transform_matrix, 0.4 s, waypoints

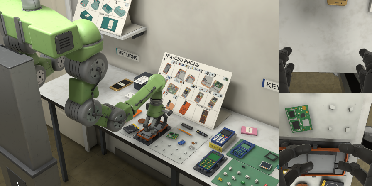R 464 -187 42, -8 -4 -100, -99 -11 8, 46, tips 18 -31 131, 18 31 130, -18 30 130, -18 -31 131. L 531 357 164, 0 0 -100, 0 -100 0, 126, tips 18 74 147, 18 -74 147, -18 -74 147, -18 74 147. Base. Camera -617 -1088 1077, 63 59 -50, 66 -75 -3
right matrix: 0.109 -0.991 -0.080 0.464 -0.994 -0.106 -0.038 -0.187 0.029 0.084 -0.996 0.042; gripper: 0.046; thumb: 0.018 -0.031 0.131; index: 0.018 0.031 0.130; middle: -0.018 0.030 0.130; ring: -0.018 -0.031 0.131
left matrix: 1.000 0.000 -0.001 0.531 0.000 -1.000 0.000 0.357 -0.001 0.000 -1.000 0.164; gripper: 0.126; thumb: 0.018 0.074 0.147; index: 0.018 -0.074 0.147; middle: -0.018 -0.074 0.147; ring: -0.018 0.074 0.147
base: 0.000 0.000 0.000

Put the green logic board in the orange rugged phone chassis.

right matrix: 0.216 -0.976 -0.002 0.516 -0.976 -0.216 0.000 -0.242 0.000 0.002 -1.000 0.023; gripper: 0.047; thumb: 0.018 -0.032 0.131; middle: -0.018 0.031 0.130; ring: -0.018 -0.032 0.131
left matrix: 1.000 0.000 -0.002 0.532 0.000 -1.000 0.001 0.357 -0.002 -0.001 -1.000 0.164
